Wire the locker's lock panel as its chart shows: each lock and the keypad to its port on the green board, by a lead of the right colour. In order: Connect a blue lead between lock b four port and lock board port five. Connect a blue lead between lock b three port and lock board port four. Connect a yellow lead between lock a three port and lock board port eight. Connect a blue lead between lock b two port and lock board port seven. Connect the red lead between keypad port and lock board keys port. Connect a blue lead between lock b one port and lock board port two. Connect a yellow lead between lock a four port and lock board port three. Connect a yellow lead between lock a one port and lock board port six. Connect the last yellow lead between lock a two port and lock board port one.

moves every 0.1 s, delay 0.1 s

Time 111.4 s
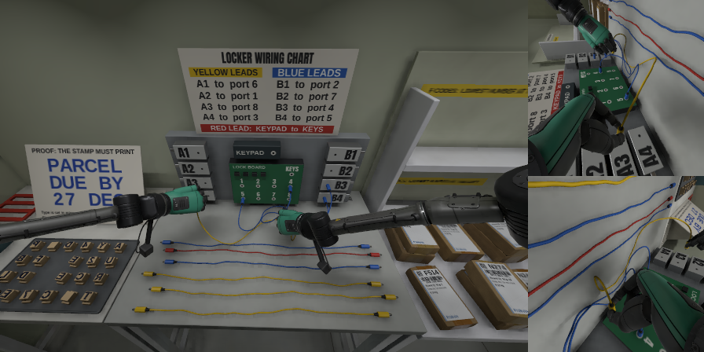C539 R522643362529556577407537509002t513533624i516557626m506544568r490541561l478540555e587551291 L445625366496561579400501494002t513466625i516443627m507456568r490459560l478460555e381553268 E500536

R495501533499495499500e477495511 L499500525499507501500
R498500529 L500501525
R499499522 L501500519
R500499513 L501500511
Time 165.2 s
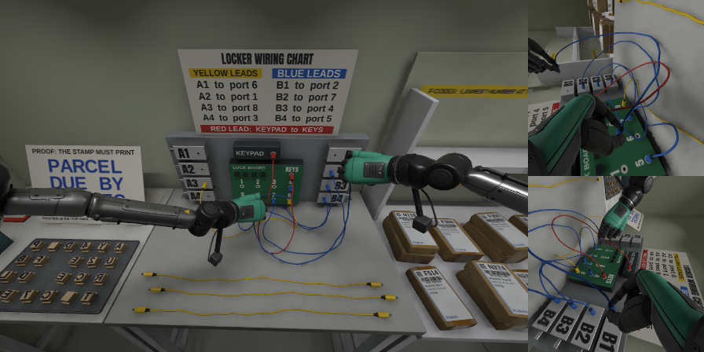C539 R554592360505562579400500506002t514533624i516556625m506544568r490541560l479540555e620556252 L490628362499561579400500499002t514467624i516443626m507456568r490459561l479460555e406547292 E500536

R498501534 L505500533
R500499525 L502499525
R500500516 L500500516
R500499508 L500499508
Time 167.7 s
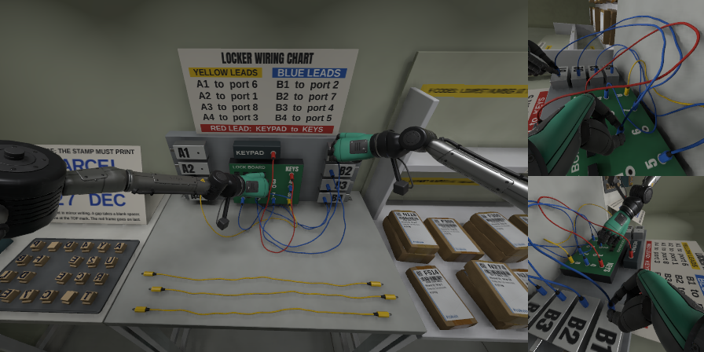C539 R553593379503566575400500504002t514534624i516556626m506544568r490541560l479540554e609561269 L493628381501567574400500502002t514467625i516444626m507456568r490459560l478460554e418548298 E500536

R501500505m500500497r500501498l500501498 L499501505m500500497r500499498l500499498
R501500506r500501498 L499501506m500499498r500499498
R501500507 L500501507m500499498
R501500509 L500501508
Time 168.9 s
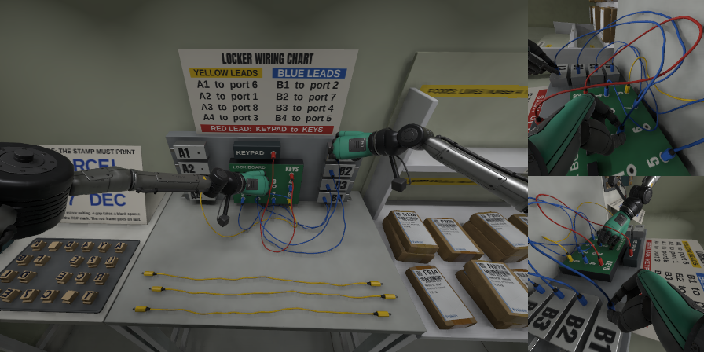C539 R553593382503567575400500504002t514533624i516555626m506544564r490543556l478541551e608562271 L493628384501567574400500502002t516466624i517444626m507455563r490457556l478459551e420549298 E500536

R500501497 L499501497
L500501497
Rt501511496i502489496 Lt501491497i502511496
Rt501507498i501493498 Lt501494498i501507497
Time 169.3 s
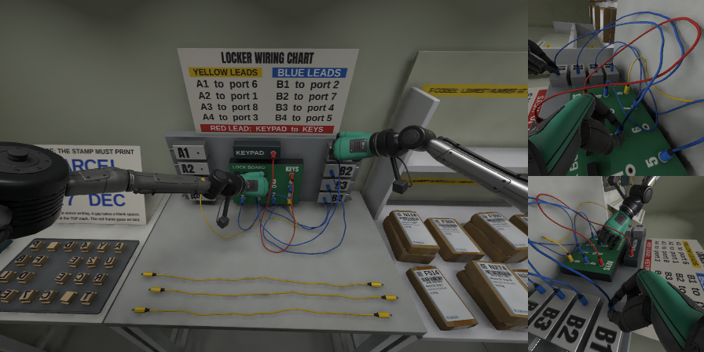C539 R553593381503566575400500504002t513534624i516556626m506545563r490543556l478541551e609562269 L492628382501567575400500501002t514466624i516444626m507455563r490457556l478459551e419548297 E500536

Rt501506498i501494498m500499501 Lt501493498i501508497m500500501r500501501
Rt501507498i501493498r500500501 Lt501492498i501509497
Rt500503499i500496499 Lt501496499i501505499
Rt501500500i500499500m500501499r500500499 Lt501500500i501500500m500500499r500499499
R500500499t500499500i500501500r500500499 Lt500501500i500499500m500500499
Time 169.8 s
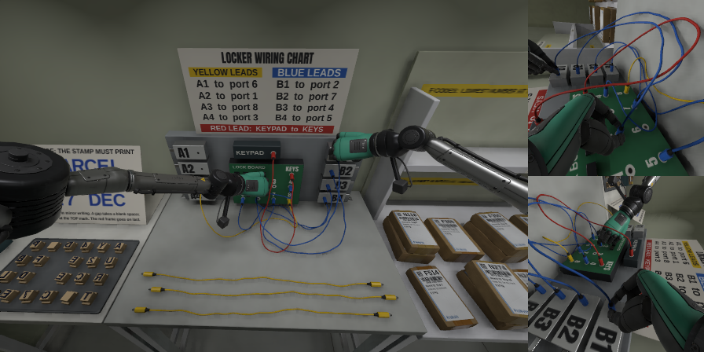C539 R553593380503566575400500504003t513533624i516557626m506544564r490543557l478541551e609562269 L492628382501567575400500501003t514467625i516443626m507455564r490458557l478459551e419548297 E500536

Rt500499500i500501500 Lt500502500i500498500
Rt500498500i500502500 Lt501502500i500498500
Rt501497500i500503500 Lt501503500i500497500
Rt501494500i499508499m500499504r500498503l500499503 Lt501505500i499493500m500499503r500500503l500501503
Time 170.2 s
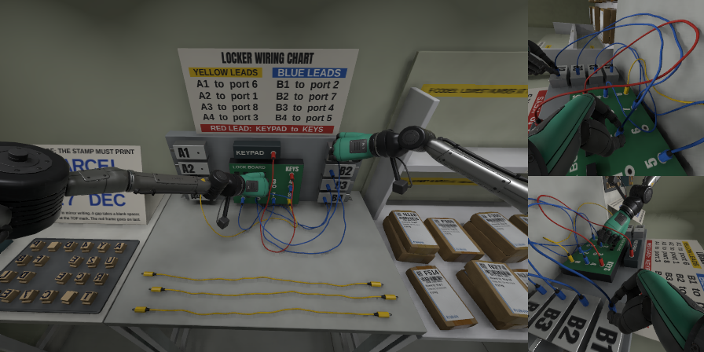C539 R553593380503567575400500504006t512531624i516558626m506546563r490543556l478541551e609562269 L493628382501567574400500502006t514469625i517441626m507455563r490457556l478459551e419548298 E500536

Rt502496500m500500505r500498506 Lt501503500m500501507r500502506
Rt502499500m500499505r500498506l501497504 Lm500501504r500501504
Rm500497505r500500502l501499505 Lm499501506r500502505l501502503
Rm500498505r500500502 Lm499501505r500501504l501502503
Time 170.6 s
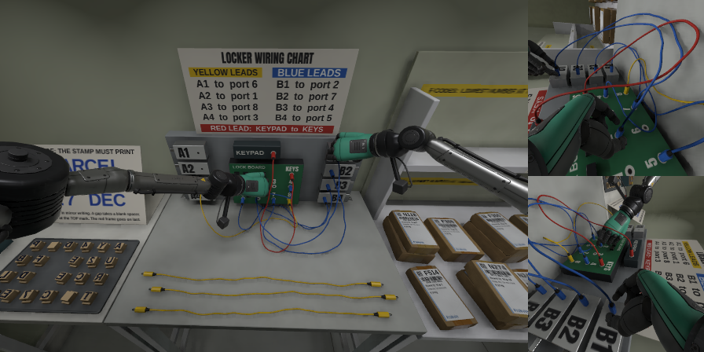C539 R553593380503566575400500504013t515527624i515566625m506545568r490540562l478539555e609562269 L493628382501567574400500502013t515473625i516434626m507456568r490458561l478460554e419548298 E500536

Rm500500505r500500502 Lr500502503l501501503
R500498497r500499503l500500502 L500498497m500500503r500500502
R500496492i500499500r500500502 L500496492t500499500r500500502l500500502
R500493482m500500501r500500502 L499493483
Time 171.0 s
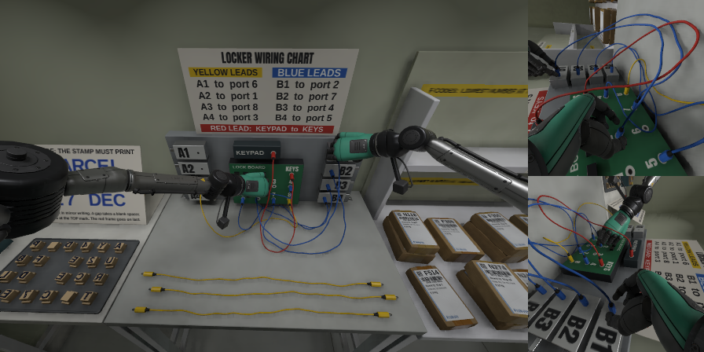C539 R554593380503566575400500504012t515528624i515566625m506544573r490540564l478539559e609562269 L493627381501567574400500502012t515473625i516434626m506457573r490460565l479461558e419548297 E500536

R499490471 L499490472
R499489463500504501500 L500487461500497500500e484474494
R498489459500510501500 L500487454500493500500e489470495
R497493459500515500500 L497490453501487500500e488480494
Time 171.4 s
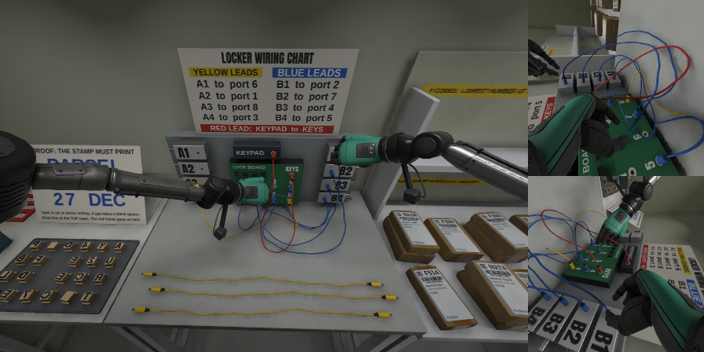C539 R553590370504566575400500506012t515528624i515566625m507543574r490540566l478539559e615559261 L492624371500567575400500500012t515472625i516434626m506456574r490460566l478461559e413542296 E500536

R497497461500518500500 L491494458501482500500e486495493
R500504466500520501500 L481498465501480500500e480510490
R503510470500520501500 L470501473501479500500e473520485
R507518473500520500500 L462505478500479500500e473522483
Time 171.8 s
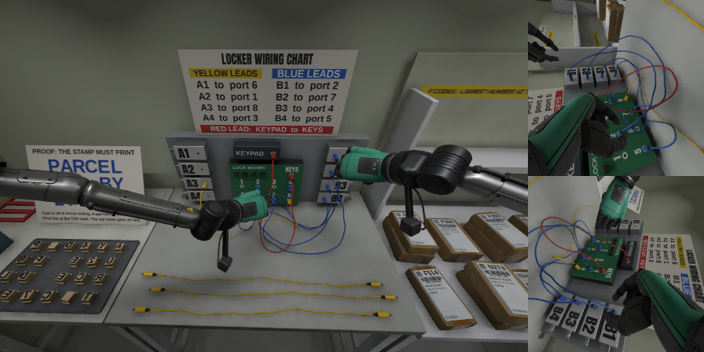C539 R554589353524566571406499533012t515528624i515566625m507543574r490540566l478539559e621554250 L486621353482565573403500476012t515472625i516434626m506456574r490459566l479461559e407538293 E500536

R509523475501521500500 L459506481501479500500e477516484
R511526476501521500500 L459506481501479500500e481511486
R511527476501521500500 L459506481501479500500e484509487
R512527477501521500500 L459506482501479500500e485509487
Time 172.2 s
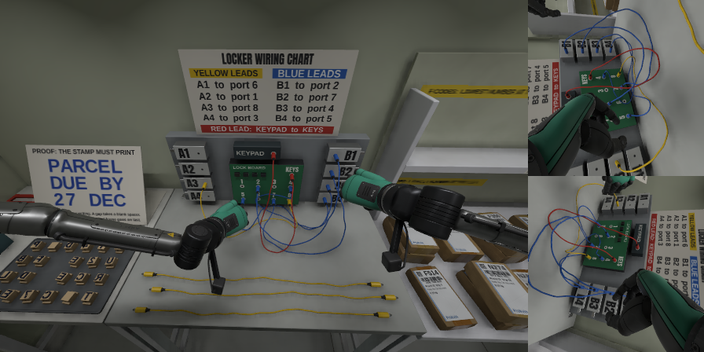C539 R558598342543565562419498558012t515528624i515566625m507543574r490540566l478539559e622555245 L469623345462565566414501449012t515472625i516434626m506456574r490459566l479461559e397545286 E500536

R511526477501521500500 L458506482501479500500e487508487
R511527477501521499500 L458506482501479500500e485513484
R511527477501520499500 L458505483501479500500e484515481
R512528477500520499500 L457506483501479501500e485513482
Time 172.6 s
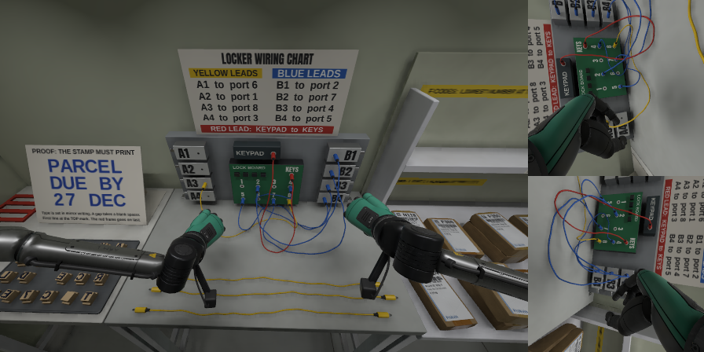C539 R564609332559564549439497579012t515528624i515566625m507543574r490540566l478539559e621560245 L452626337445565553432503427012t515472625i516434626m506456574r490459566l479461559e390549280 E500536

R512527477500521500500 L457506483501479501500e489508485
R512528477500521500500 L458507482501479500500e490505487
R512528478501521499500 L458506482501479500500
R512529479501521499500 L458507483501479500500
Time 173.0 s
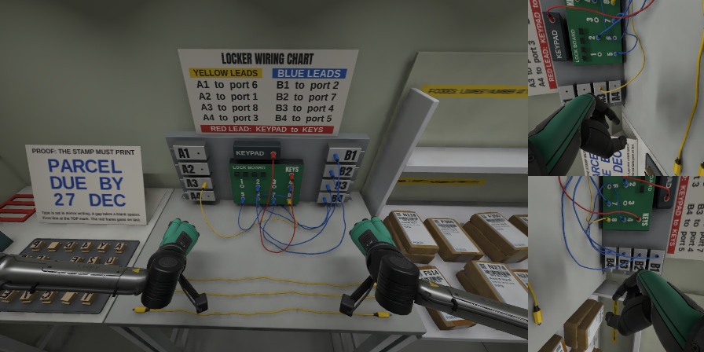C539 R569620322570564531463496593012t515528624i515566625m507543574r490540566l478539559e618568245 L434628329432564536456504410012t515472625i516434626m506456574r490459566l479461559e385553273 E500536

R510529481500521499500 L459507484501479500500
R508531486500521500500 L465514487501479500500
R506534492500520500500 L475523492501479501500e509513508
R503537496500516500500 L486532496500484501500e515516515
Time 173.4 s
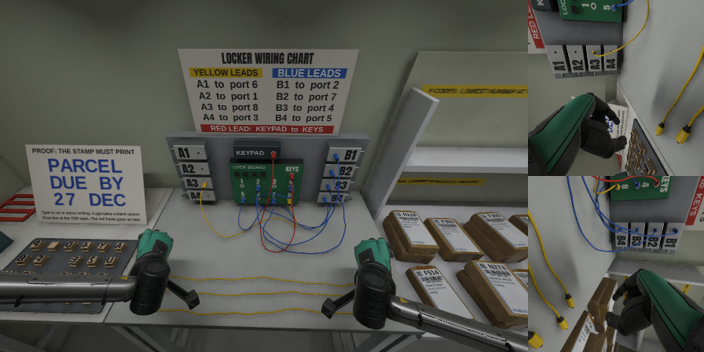C539 R573632315576564510492495600012t515528624i515566625m507543574r490540566l478539559e612579246 L418632322425564516484505401012t515472625i516434626m506456574r490459566l479461559e381555268 E500536

R502537499500510499500 L495537499500492500500e516517514
R500531500 L499533499
R500521500 L501522499
R499511499 L501511499
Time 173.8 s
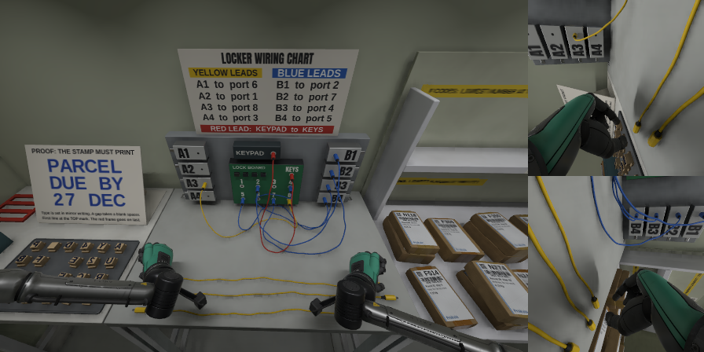C539 R574645313577563500504495600012t515528624i515566625m507543574r490540566l478539559e605588247 L416645321423564508495505400012t515472625i516434626m506456574r490459566l479461559e387562272 E500536

L500504500
hold
hold
hold
R501502501 L500503500
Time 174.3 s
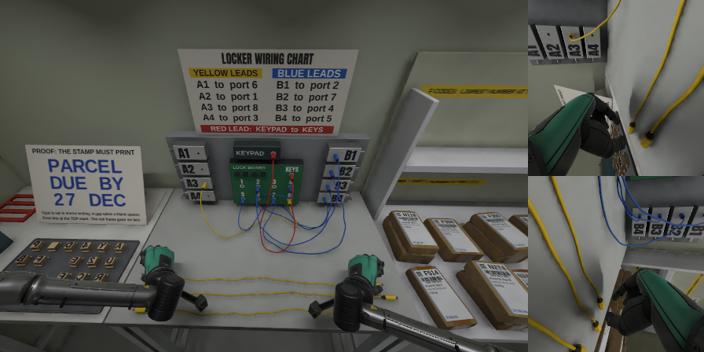C539 R573648313577563501504494600012t515528624i515566625m507543574r490540566l478539559e604589247 L416648321423564508494505400012t515472625i516434626m506456574r490459566l479461559e388563273 E500536

R501506501500501501500 L500506501
R501511501500502501500e496503504 L500512501500499501500
R500515501 L500515501
R500513501 L500514500
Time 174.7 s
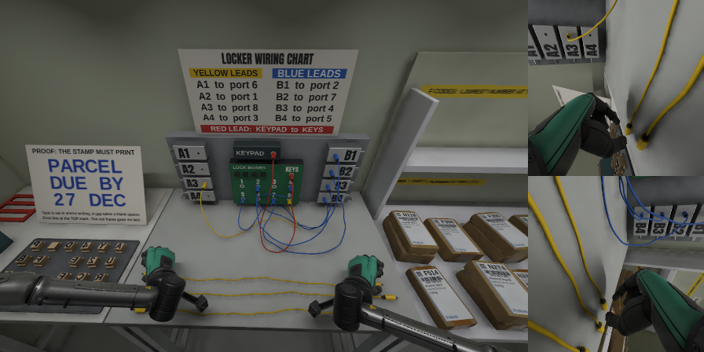C539 R574650314577564499505495600012t515528624i515566625m507543574r490540566l478539559e604589247 L416650322423563508495505400012t515472625i516434626m506456574r490459566l479461559e389565274 E500536

R500509501 L500509500
R500504500 L500504500
Rt501500501
Lt503501500i499500499
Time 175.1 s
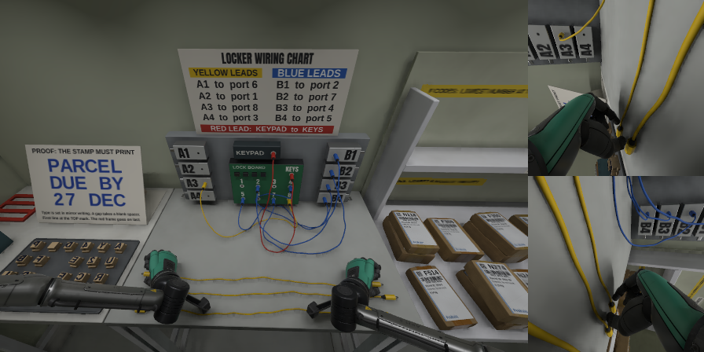C539 R574654314577564499506495600012t513528624i515566625m507543574r490540566l478539559e602590248 L416654322423563507495506400011t513472624i516434626m506456574r490459566l479461559e391567275 E500536

Rt503499501
Rt504499501 Lt504501500
Rt503505500i500496500 Lt503495500i500504500
hold
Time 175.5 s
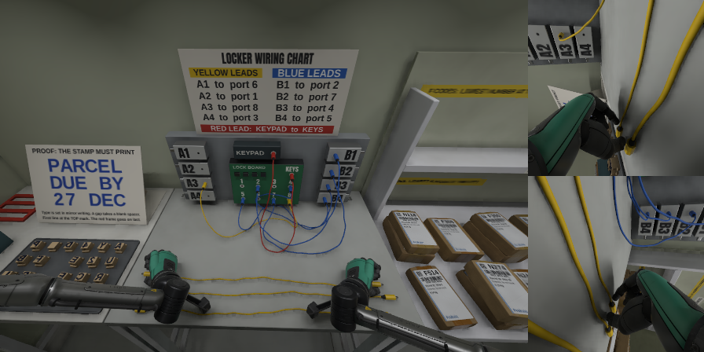C539 R574654314577564499506495600011t513529624i515566625m507543574r490540566l478539559e602591248 L416654322423563507495505400012t512472624i515435625m506456574r490459566l479461559e391567275 E500536

R501500500t502506500i500496500
Rt502506500i500495500 L499500500t503495500i501504500
Rt502506500 Lt503495500i501504500
Rt502506500i500495500 Lt502495500i500505500
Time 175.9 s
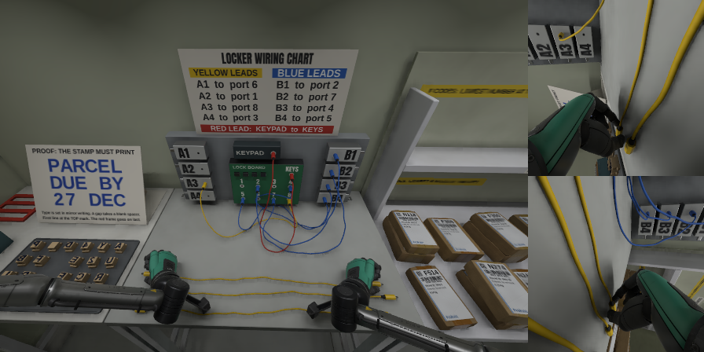C539 R574654314577564499506495600003t513534625i515561626m507543574r490540566l478539559e602590248 L416654322423563507495505400005t513468624i516439625m506456574r490459566l479461559e391567275 E500536

Rt502502499i500498499 Lt502495500i500505500
Rt503505498i501495498m500500499r500500499l501500499 Lt502499500
Rt502505498m500500497r500500497l501500497 Lt502495498i501505498m500500499r500500499
Rt502506499i501494499 Lm500500497r500500497l501499498
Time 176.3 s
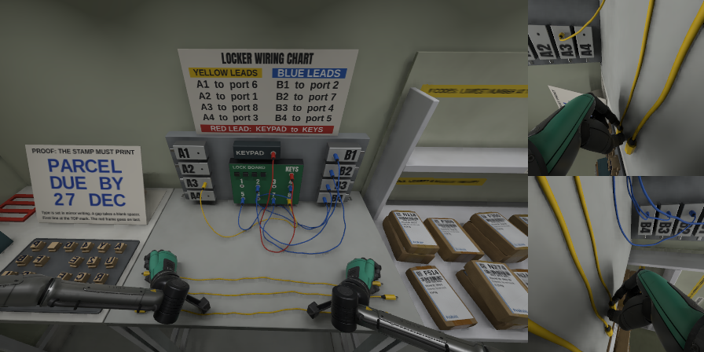C539 R574654314577564499506494600002t513535624i516559625m507544574r490540565l479539559e602590248 L416654322423563507495506400002t513466625i516441626m506456574r490459566l479461559e391567275 E500536

Ri501495499m500500497r500500497 Lt502492498i501506498
Rm500500497r500501498l500501498 Lt502493499m500500497r500500497l501499498
R500501500 Lm500500497r500500497l500499498
hold
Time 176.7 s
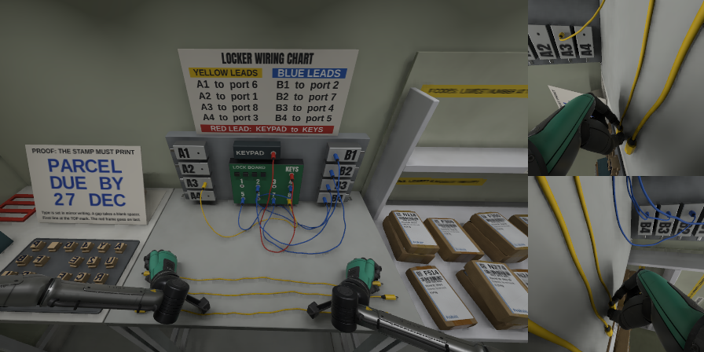C539 R574654314577564499506494600001t513535625i516559626m507544570r490541562l479540556e602590248 L416654322423563507495506400001t513465624i516441626m506456571r490459563l479460557e391567275 E500536

hold
R499497500 L500497500
R498492500 L501493500
R497484500500498500500 L502487500499503500500
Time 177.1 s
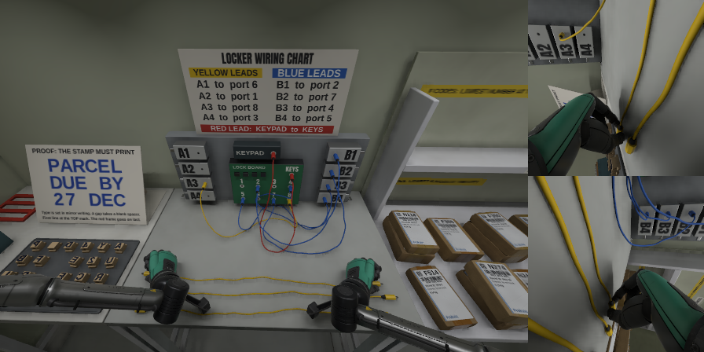C539 R574653314577564499505495600001t514535625i516559626m507544569r490541561l479540555e602590248 L416653321423563507495505400001t514465625i516441626m506456569r490459561l479460555e391567274 E500536

R494478500500494500500 L504484499498507501500
R489475501500489499500 L506482499498512503500
R483475502500484499500 L508482500497515504500
R478479506500482499500 L510484503497516504500e491491492
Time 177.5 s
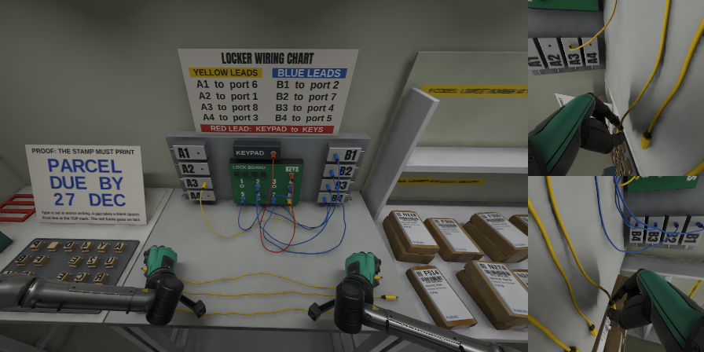C539 R570644315577564508495495600001t514535625i516559626m507544569r490541561l479540555e605587247 L418647322423561515483503401001t514465625i516441626m506456569r490459561l479460555e388563273 E500536

R474484509500482499500 L512486506497516504500e492493493
R471488513500482499500 L514490510497517504500e496493497
R470490513500482499500 L514493513496517504500
R470490514500482500500 L515495515496517504500t500494498m500500499r499499499e498496499
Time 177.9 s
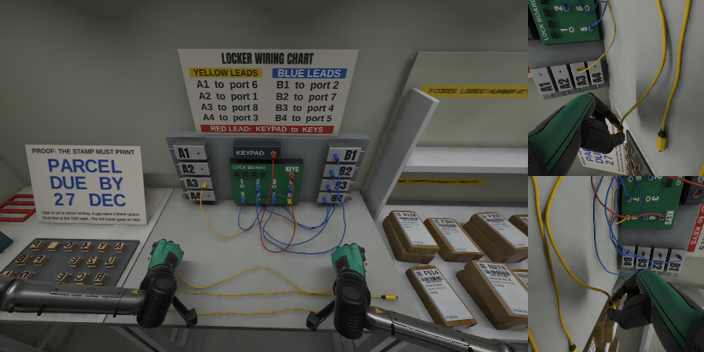C539 R561639319574563524473495596001t514535625i516559626m507544569r490541561l479540555e607585249 L422642324424558528464497407001t514465625i516441626m506456569r490459561l479460555e385560271 E500536

R470491514499482500500 L515497515497516504500e498500498
R470490514500482500500 L515498516497516504500
R470490514500481500500 L515497517497517504500
R470490514500481500500e499494511 L515497516497517504500
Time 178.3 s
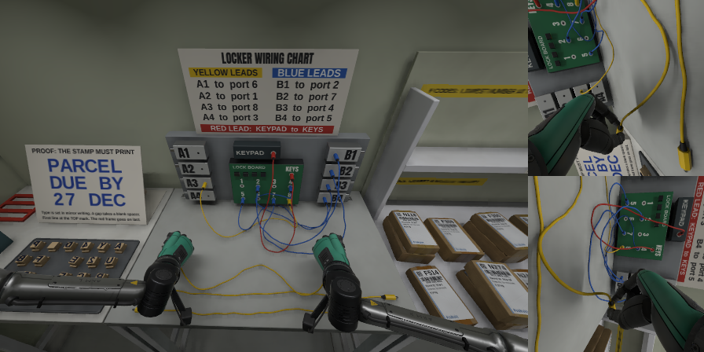C539 R547634326565562544447496585001t514535625i516559626m507544569r490541561l479540555e606585252 L429641332429556544442489419001t514465625i516441626m506456568r490459560l479460555e384558271 E500536

R470490515500482500500e498494513 L515497516497517504500
R470490515500482500500 L515498517497517504500
R471491515500482499500 L514498517496517504500
R472490514500481499500 L513498518496516503500
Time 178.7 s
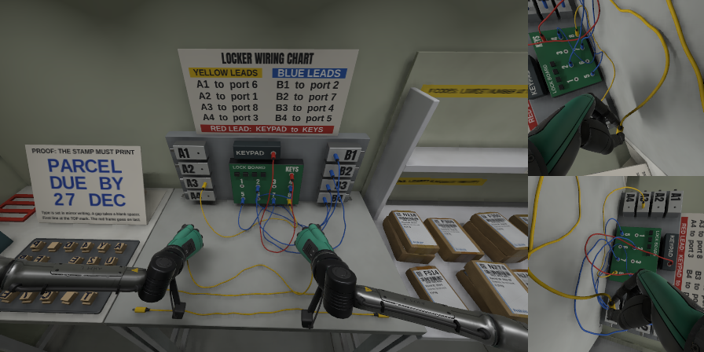C539 R534630333552562559427497568001t514535625i516559626m507544569r490541561l479540555e605583257 L436640339438554557425482436001t514465625i516441626m506456568r490459560l479460555e385556272 E500536

R472490515500481500500 L512498519496516503500
R472490516499482500500 L510500519496517504500e500497501
R473492517499482500500 L508500520497517504500
R476494520500482500500t500506498m500500499r500500499 L505502521497517504500
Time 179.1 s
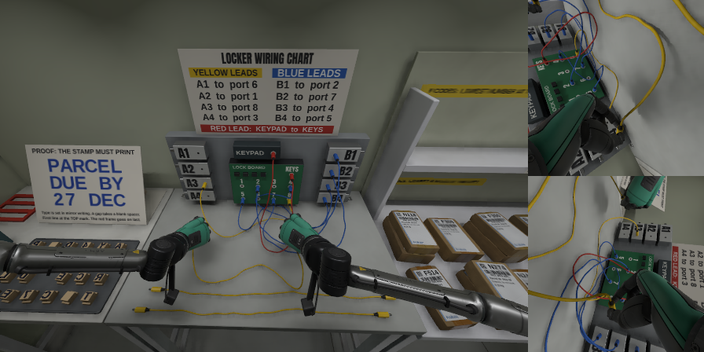C539 R523627339539561569414498550001t514535625i516559626m507544569r490541561l479540555e603581262 L440639347448554566415475453001t514465625i516441626m506456568r490459560l479460555e386553274 E500536

R479496523500481500500 L505501523497517503500
R483499527500481500500 L504502523496517503500
R486501530499482500500 L503502523496516504500
R488503532499482500500 L503502523496516504500
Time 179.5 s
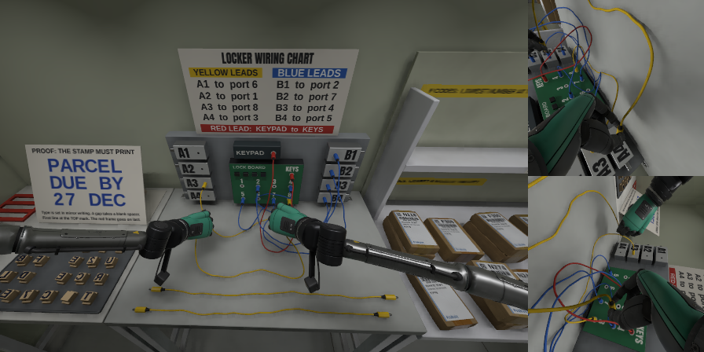C539 R513625350518561577403499523001t513536624i516559626m507544568r490541561l479540555e601577268 L443640357464555575408468479001t514465624i516441626m506456568r490459560l479460555e387550277 E500536

R489502535500483500500e489474528 L503502524497516504500
R491502539500488500500e483475530 L502501528497514503500
R491501543500494500500 L502500531498510502500
R494501540 L501500531
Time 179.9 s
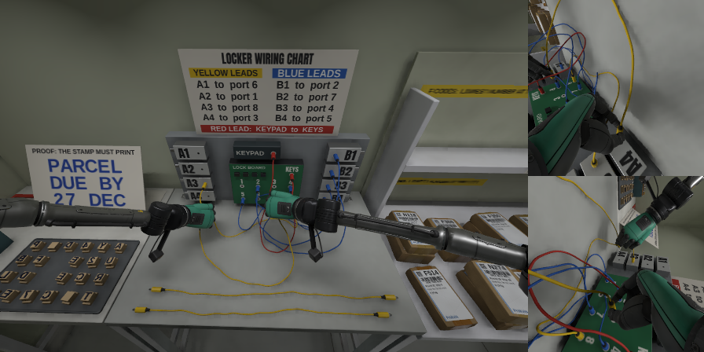C539 R508627365503561579400500504001t513536624i516559626m507544568r490541561l479540555e596569279 L445641368477557579407463499001t514465624i516441626m506456568r490459560l479460555e393546283 E500536

R498500533t502505499 L501500528
R501500523 L501500520
R501499514 L501499513500500500500
R500499506
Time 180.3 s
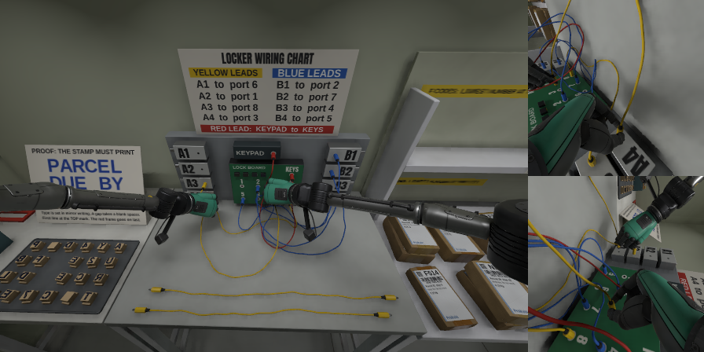C539 R507627377502561579400500503001t514535625i516559626m507544568r490541561l479540555e588563287 L446642378478557579407462502001t514465624i516441626m506456568r490459560l479460555e401546289 E500536

hold
L500499500
hold
R501500500 L500499500
hold
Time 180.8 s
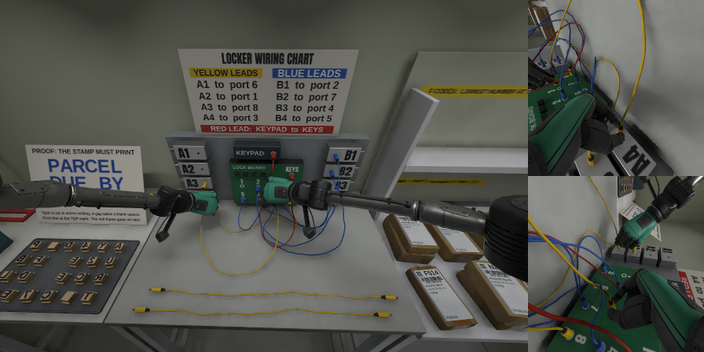C539 R506627378502561579400500503001t514535625i516559626m507544568r490541561l479540555e587562288 L446642379478557579407462502001t514465624i516441626m506456568r490459560l479460555e403546290 E500536

R500500501499500500500 L500499501499500500500
R500500503497501500500 L500499502498500500500
R500500504495502500500 L499499504497499500500
R501500505494502500500 L499500504497499500500
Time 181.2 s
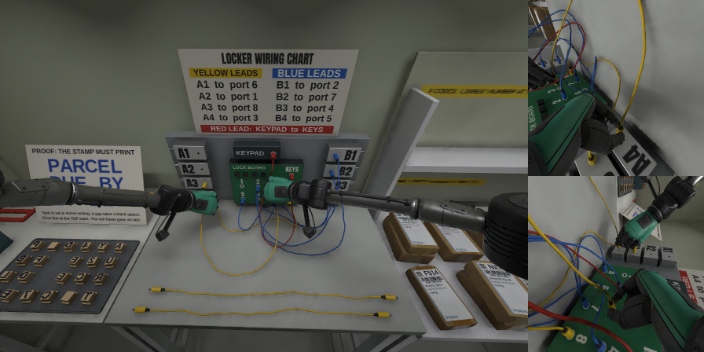C539 R507627378502563578400500503001t514535625i516559626m507544568r490541561l479540555e586561289 L446641379478558579407462502001t514465624i516441626m506456568r490459560l479460555e404545291 E500536

R500499505 L499499504
R500499505 L500499504499500500500
R500500504 L499500504
R500499504 L501499504
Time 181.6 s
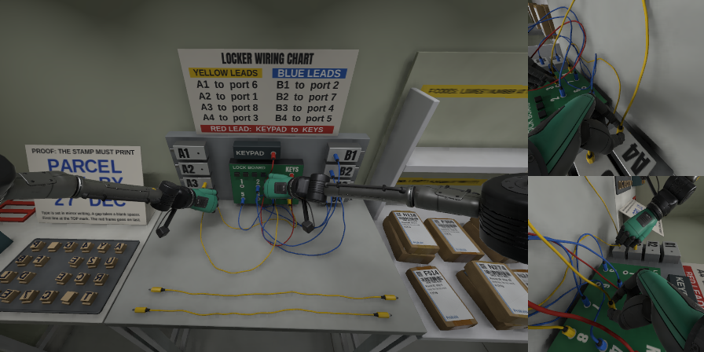C539 R507627380504567574400500505001t514535625i516559626m507544568r490541561l479540555e583556292 L445641381478560577407462503001t514465624i516441626m506456568r490459560l479460555e406543293 E500536

hold
R501500502 L500499502
hold
hold
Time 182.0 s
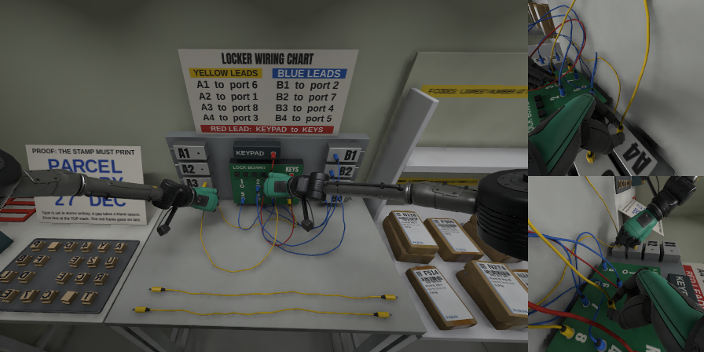C539 R507627381504567575400500505001t514535625i516559626m507544568r490541561l479540555e582555293 L445641382478560577407463503001t514465624i516441626m506456568r490459560l479460555e408543293 E500536

Rt501506498 Lt501494498i501507498
Rt501510497i501490497l500500499 Lt502490497i502510497m500500499l500500499
Rt502515495i502486495m500501498r500501498l500501498 Lt502487496i502513496m500500497r500499498l500500498
R500500502m500500497r500500497 L500501502r500499497
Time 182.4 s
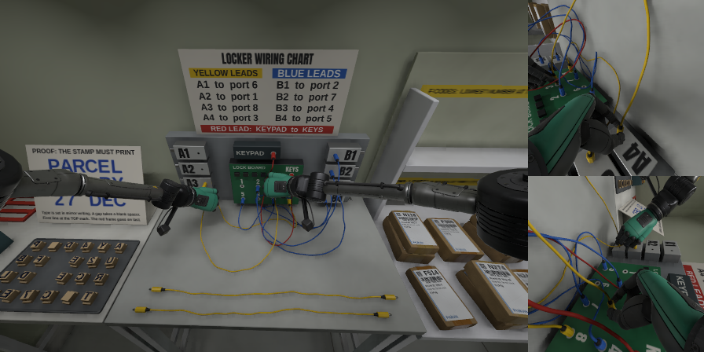C539 R507627381504567575400500505001t515536625i516559626m507544568r490541561l479540555e582555293 L445641382478560577407462503001t514465624i516442626m506456568r490459560l479460555e408543293 E500536

R500500504r500501497l500501498 L500501504t501490497i501510497m500500497l500499498
R501500505m500500497l500501498 L499500506t502488497i502511496m500500497r500499498l500499498
R501500506r499501498 L499500507t501487496i502512495r500499498
R501500507 L499500507t501485496i502514495l500499498
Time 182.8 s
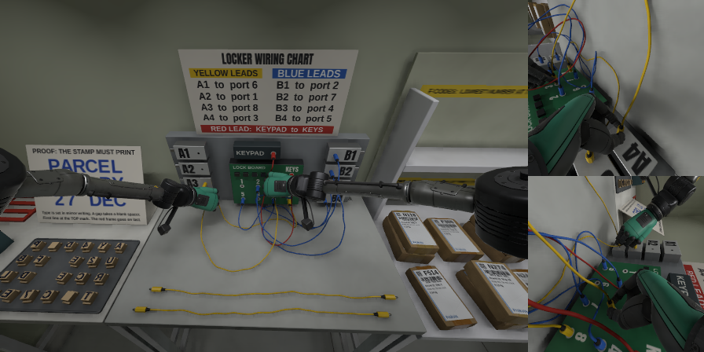C539 R507627382504567575400500505000t515536624i516558625m507544565r490542558l478541553e582555294 L445642383478560577407463503001t515465624i516442626m506456565r490458558l478459553e408544294 E500536

R501501508500501500500 L500500508t501484495i502514495m500499499
R502501509 L499500509
R502501510 L499500511
Lt500485495
